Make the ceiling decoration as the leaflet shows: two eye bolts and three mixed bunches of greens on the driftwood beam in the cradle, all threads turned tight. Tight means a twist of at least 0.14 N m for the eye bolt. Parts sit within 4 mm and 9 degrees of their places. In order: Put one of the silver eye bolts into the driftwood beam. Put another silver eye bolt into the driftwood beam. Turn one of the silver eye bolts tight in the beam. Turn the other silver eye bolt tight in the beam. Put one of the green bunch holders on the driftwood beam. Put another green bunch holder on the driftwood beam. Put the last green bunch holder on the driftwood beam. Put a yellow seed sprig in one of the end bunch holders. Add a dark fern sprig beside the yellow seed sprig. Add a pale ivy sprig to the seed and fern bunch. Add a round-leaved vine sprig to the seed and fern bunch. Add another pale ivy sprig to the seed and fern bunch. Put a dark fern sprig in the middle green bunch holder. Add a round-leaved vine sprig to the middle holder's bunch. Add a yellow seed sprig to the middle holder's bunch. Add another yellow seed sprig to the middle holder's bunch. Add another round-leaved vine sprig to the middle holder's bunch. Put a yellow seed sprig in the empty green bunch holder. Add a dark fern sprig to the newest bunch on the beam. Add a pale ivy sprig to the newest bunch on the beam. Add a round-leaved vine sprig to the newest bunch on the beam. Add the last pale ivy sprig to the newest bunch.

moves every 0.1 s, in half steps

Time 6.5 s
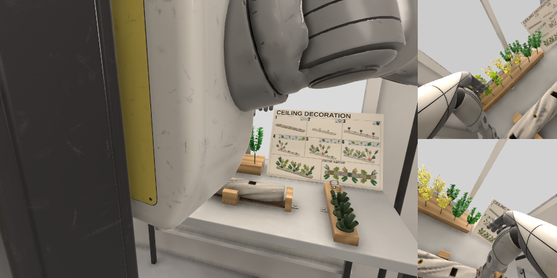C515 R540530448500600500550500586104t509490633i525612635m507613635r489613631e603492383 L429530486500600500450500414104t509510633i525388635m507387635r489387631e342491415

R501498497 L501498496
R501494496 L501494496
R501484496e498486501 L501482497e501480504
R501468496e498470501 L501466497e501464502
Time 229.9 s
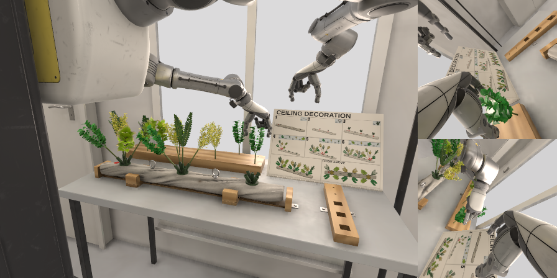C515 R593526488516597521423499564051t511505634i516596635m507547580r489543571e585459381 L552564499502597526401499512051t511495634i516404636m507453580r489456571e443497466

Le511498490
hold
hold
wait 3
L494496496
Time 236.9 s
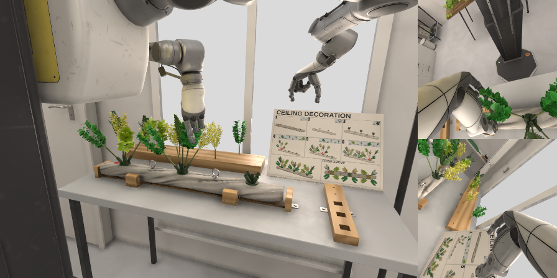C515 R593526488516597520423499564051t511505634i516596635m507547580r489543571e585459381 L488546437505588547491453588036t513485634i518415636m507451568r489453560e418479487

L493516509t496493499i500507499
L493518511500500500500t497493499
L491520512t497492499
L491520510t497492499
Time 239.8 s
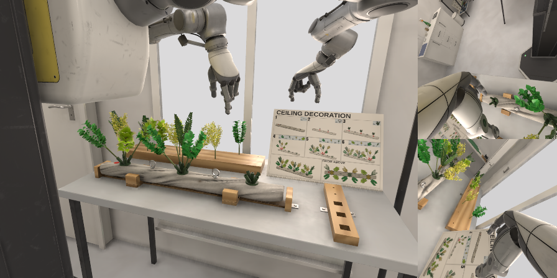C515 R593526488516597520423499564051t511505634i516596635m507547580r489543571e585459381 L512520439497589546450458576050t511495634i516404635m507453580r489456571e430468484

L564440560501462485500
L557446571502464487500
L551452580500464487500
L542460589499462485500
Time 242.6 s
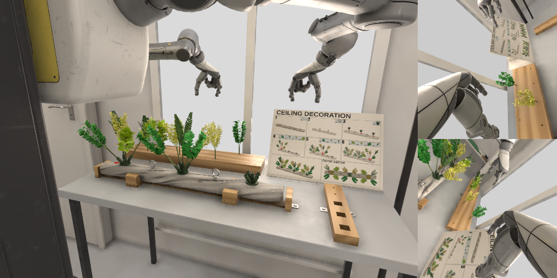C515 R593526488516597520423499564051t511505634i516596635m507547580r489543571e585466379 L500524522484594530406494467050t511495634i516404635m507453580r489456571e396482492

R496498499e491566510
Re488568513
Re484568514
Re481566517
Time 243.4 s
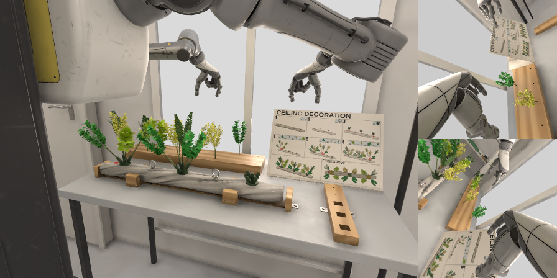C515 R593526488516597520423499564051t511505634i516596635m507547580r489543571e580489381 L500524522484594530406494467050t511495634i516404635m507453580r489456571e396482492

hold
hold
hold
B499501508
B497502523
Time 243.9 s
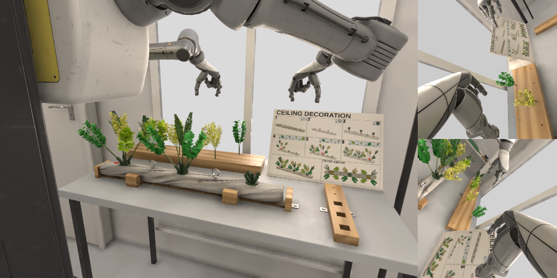C515 R593526489516597521423499563051t511505634i516596635m507547580r489543571e580489382 L499524523483594530406494467050t511495634i516404635m507453580r489456571e395482492

B495503541
B493504555
B492504562
B492504560
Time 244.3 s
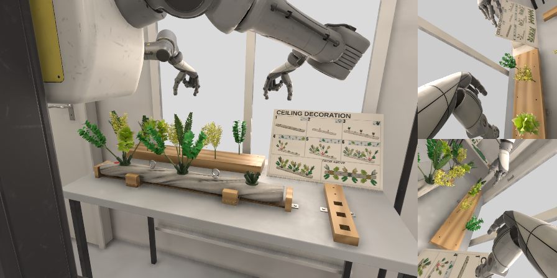C515 R568526509513597523414499551051t511505634i516596635m507547580r489543571e572489402 L471524529479594527412494453050t511495634i516404635m507453580r489456571e373482483

B493503551
B495503536
B498501517
R503500497
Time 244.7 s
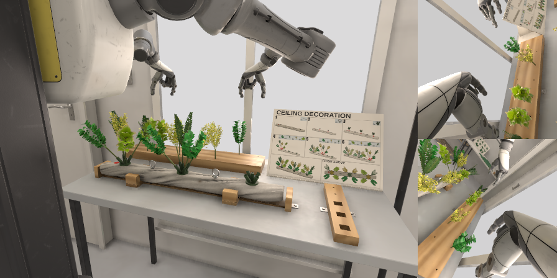C515 R549526521511597524409500542051t511505634i516596635m507547580r489543571e564489416 L450524531477594525417495444050t511495634i516404635m507453580r489456571e358482475

hold
hold
hold
hold
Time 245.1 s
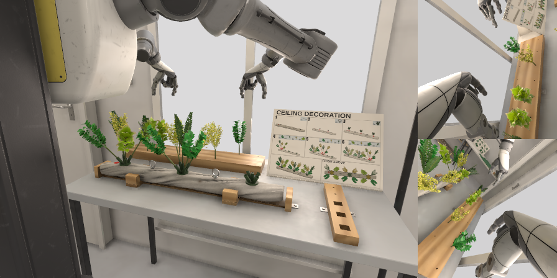C515 R550526522510597524409499542051t511505634i516596635m507547580r489543571e565489415 L451524531477594525417494444050t511495634i516404635m507453580r489456571e358482475

hold
hold
hold
hold
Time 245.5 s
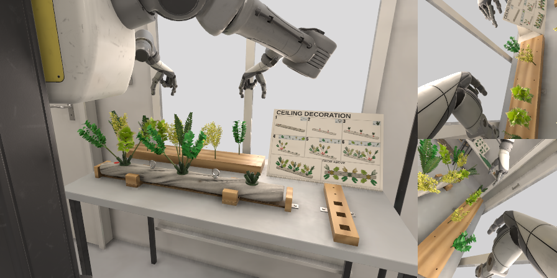C515 R550526522510597524409499542051t511505634i516596635m507547580r489543571e565489415 L451524531477594525417494444050t511495634i516404635m507453580r489456571e358482475

hold
R485500495t500502500i500497500 L484494503t500497500i500503500
R471506491t501503500i500495500 L470490512500498500500t501493500i500507500
R449518486 L449484529501496497500t501491500i500510500
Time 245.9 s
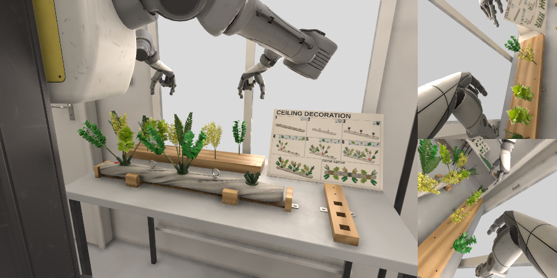C515 R547527521510597524409499542048t511506634i516594635m507547580r489543571e565490415 L448523532476594525418494444046t512492634i516407635m507453580r489456571e356481475

R428528483t501503500i500496500 L427478540501494497500t501496500i501505500
R413538482t501503500 L413474549501494497500t500496500i500504500
R407542482t501503500 L410470553501494497500t500499500
R407546482500500500500t500499500 L410472553499494498500t500495500i500506500m500500499r500500498
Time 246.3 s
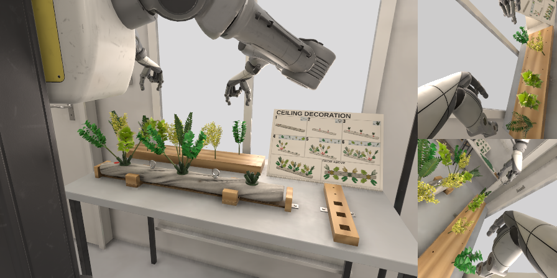C515 R531535518511597524409500542043t512510634i516590635m507547580r489543571e563497412 L432518543477594524420496440037t513486634i516414635m507453580r489456571e346478473

R409550483t500503500i500495500m500500499r500500499 L412472550499494498500t500499500i500501500m500500501r500501500
R414556484t500499500i500499500m499500500r500501500 L413472549501492497500t499501500i500501500m500500501e463476492
R423558487t500498500r500500501 L420474545501494497500t500500501i500498500m500500501r500500501
R443562488500500500500t500501500i500503500m500500501r500500501 L440480534501496497500t500499500
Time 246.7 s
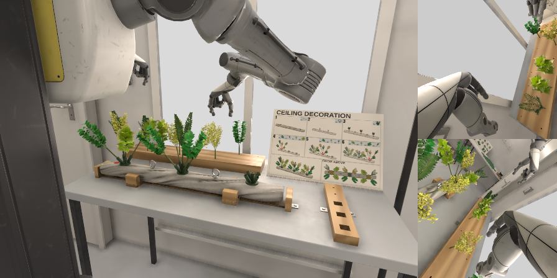C515 R513546515511597524409500542042t512510634i516588635m506547580r489544571e558506412 L414513553478595523423497437035t513486634i516416635m507453581r489457571e337473471

R463564492 L463488521
R483562495i500501500 L484494508500498500500
R497558497
R499542498t500501500
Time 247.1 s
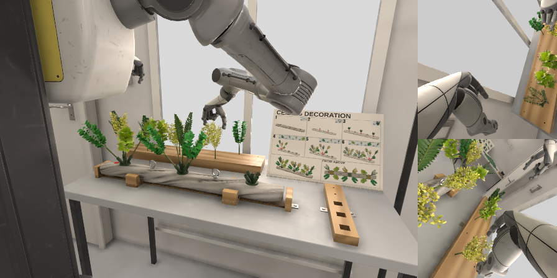C515 R508560514511597523409500542041t512511634i516590635m507547580r489543572e554513411 L409512556478595523424498436034t513484634i516415635m507453581r489457571e335472470

R499526498
R499512496
hold
hold
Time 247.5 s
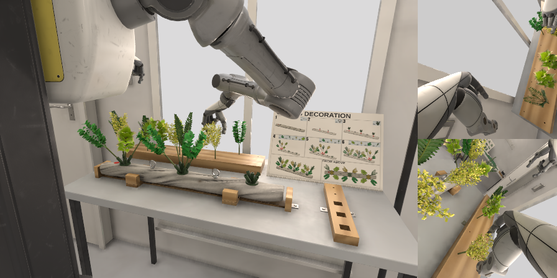C515 R508564514511597523409500542040t512512634i516590635m507547580r489543572e553514411 L410512556478595523424498436034t513484634i516415635m507453581r489457571e335472470

hold
hold
hold
R501498497 L501498497
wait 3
Rt500501500i500497500
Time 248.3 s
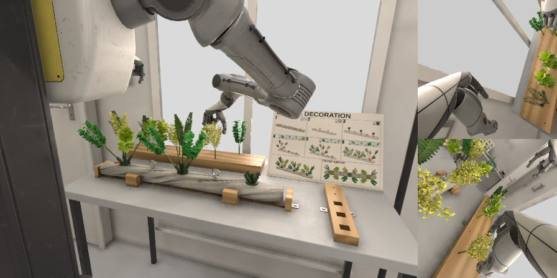C515 R509564514511597524409500542040t512512634i516590635m507547580r489543572e554514411 L410512556478595523424498436034t513484634i516415635m507453581r489457571e336472471

Rt501502500i500495500
hold
Rt501502500i500495500
Rt501502500i500495500
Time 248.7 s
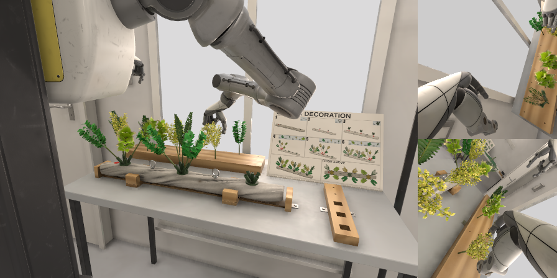C515 R509564514511597524409500542036t513514634i516585636m507547580r489543572e554514411 L410512556478595523424498436034t513484634i516415635m507453581r489457571e336472471

Ri500495500
Rt501502500i500495500
Rt501503500i500495500
Rt501503500i500495500
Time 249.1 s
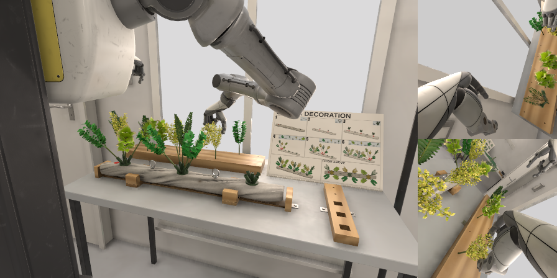C515 R509564514511597524409500542031t513516634i516579636m507547580r489543572e554514411 L410512556478595523424498436034t513484634i516415635m507453581r489457571e336472471

Rt501504500i499500500
Rt500502500i500497499
Rt500506499i501492498m500500497r500500498
Rt500508499i501489498r500500497
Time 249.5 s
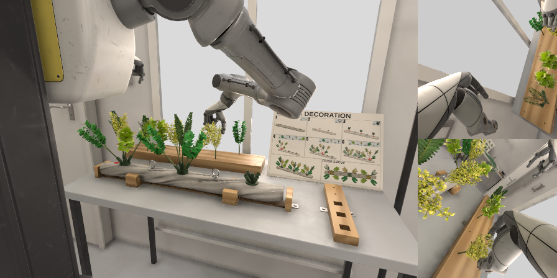C515 R509564514511597524409500542029t513517634i516578635m507547580r489543571e553514411 L410512556478595523424498436034t513484634i516415635m507453581r489457571e336472471

Rt500508499m500500496r500500497
R499490498t500508499m500500497r500500497
R499480498t500508499m500500497r500500497 L499496496
R501460496t500509499m500500497r500500497
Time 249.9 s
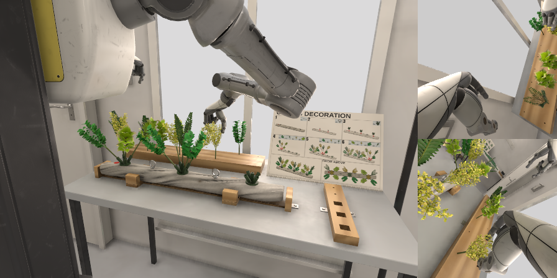C515 R509562514511597524409500542028t513518634i516576635m507547575r489543567e554514411 L410512556478595523424498436034t513484634i516415635m507453581r489457571e336472471

R500438494500496500500t500508499m500500497r500500497
R507422483500490500500t500508499m500500497r500501497
R514416468500482500500t500508499m500500497r500501497
R524420447498474501500t500508499m500500497r500501497
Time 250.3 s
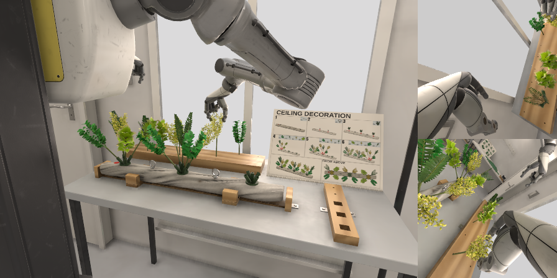C515 R510548511510596525407500536027t513518634i516576635m507547572r489544563e559506410 L410512556478595523424498436034t513484634i516415635m507453581r489457571e336472471

R530426428498466501500t499508499m500500497
R536436415498462501500t499508499m500501497r500501498
R538444408498462501500t499508499
R541450405498462501500t499508499r500502499
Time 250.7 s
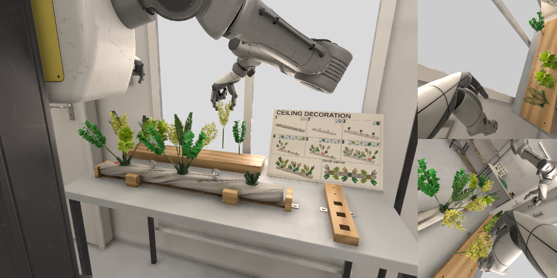C515 R516536497504596526401500514027t513519634i516575635m507548568r489545561e570496401 L410512556478595523424498436034t513484634i516415635m507453581r489457571e336472471

R540456401498462501500t499508499
R540462401498462501500t499508499
R539468399498462501500t499508499
R541474399496462501500t499508499
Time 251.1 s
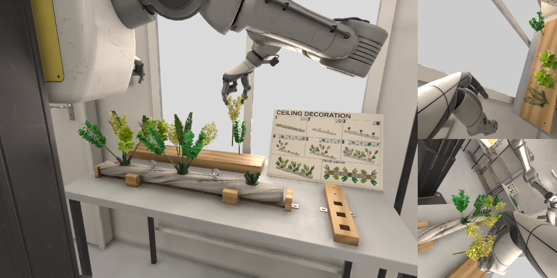C515 R525526475496596527401500484027t513519634i516575635m507548568r489547560e578487386 L410512556478595523424498436034t513484634i516415635m507453581r489457571e336472471

R542482396496462499500t499508499
R540492395497462499500t499508499
R540502395498462501500t499509499i501491499
R535516405496464501500t499509499
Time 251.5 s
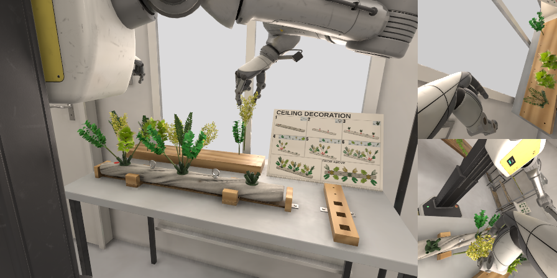C515 R534524454489596525409501458026t513519634i516575635m507548568r489547560e582479371 L410512556478595523424498436034t513484634i516415635m507453581r489457571e336472471

R527534421496468499500t499509499
R517540445497476499500t499509499
R509534471498486501500t499509499
R502522489498494501500t498508499i501493498
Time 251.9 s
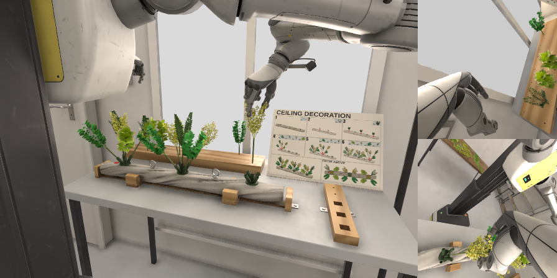C515 R538531442485596522418500443026t513519634i516575636m507548568r489547560e583478364 L410511556478595523424498436034t513484634i516415635m507453581r489457571e336472471

Rt498505499i501496499m500500502r500499501
R499500496499500498500t498504499m500499503r500499503
Rt498504499m500499504r500498503
R497498497t498504499m500499503r500499503
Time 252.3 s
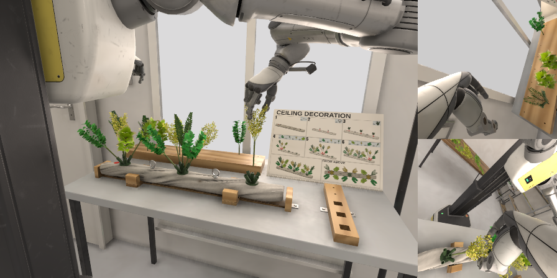C515 R539533442485597521418500442026t513519634i517575635m507548571r489546563e583479364 L410512556478595523424498436034t513484634i516415635m507453581r489457571e336472471

R497504497t498505500m500500502
R497516497t498506499
R497522497t498507499i500495499
R497522497t498508499i500494499m500500499r500500499e498514505
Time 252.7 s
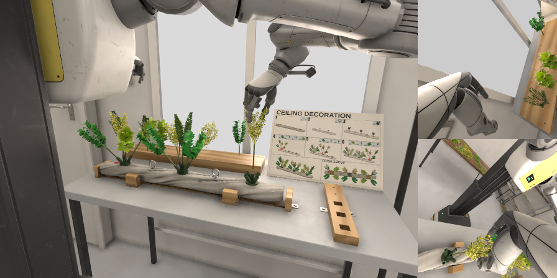C515 R538536441485597521418500442026t513519634i517575635m507548572r489545564e582480364 L410512556478595523424498436034t513484634i516415635m507453581r489457571e336472471

R497518497t498508499i501492498m500500498r500501498e498510507
R497518497t498509499i501491498m500501497
R497520497t498506499i501494499
R497522499t498505499i501496499m500500501
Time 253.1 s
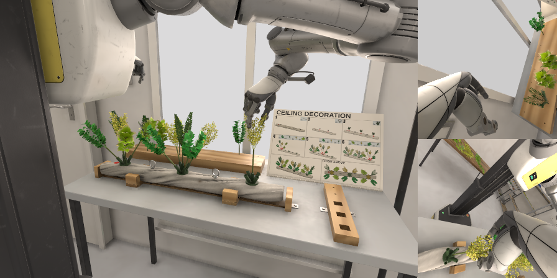C515 R538540441485597521418500442026t513519634i516575635m507548570r489546562e582482364 L410511556478595523424498436034t513484634i516415635m507453581r489457571e336473471

R497522499t498504500r500499501
R497522499t498504500m500499503r500499502
R497518497t498505500
Rt498507499
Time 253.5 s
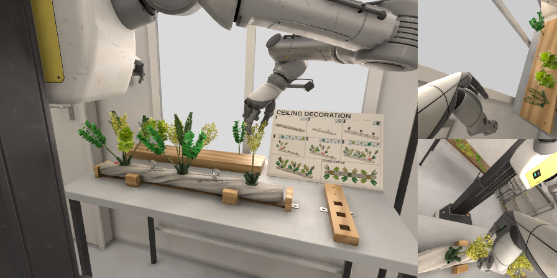C515 R538545441485597521418500442026t513518634i517575635m507547572r489545564e581486364 L410512556478595523424498436034t513484634i516415635m507453581r489457571e336472471

Rt498508499i500495500m500500499
Rt498508498i500494499r500500499
Rt498508499i501492499m500501497r500501498
Rt498505499i501494499m500501498
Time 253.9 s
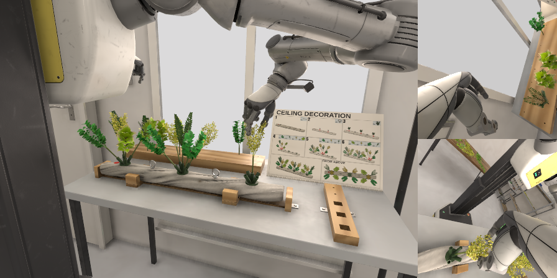C515 R538546441485597521418500442025t514520634i516575635m507547572r489545564e581486364 L410511556478595523424498436034t513484634i516415635m507453581r489457571e336473471

Rt498503500i500497500m500500499
Rt500501500i500499500m500499501r500499501
Rt500501500i500501500
Rt500500499m500500501
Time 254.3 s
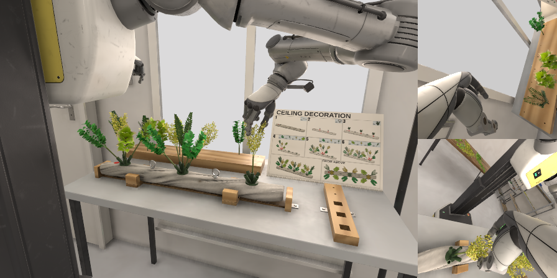C515 R538546441485597521418500442027t513519634i517577636m507547571r489545563e581486364 L410512556478595523424498436034t513484634i516415635m507453581r489457571e336473471

Rt500499500i500501500
Ri500501500
Rt500497500i500503500
Rt499494500i500509500m500500503r500500502
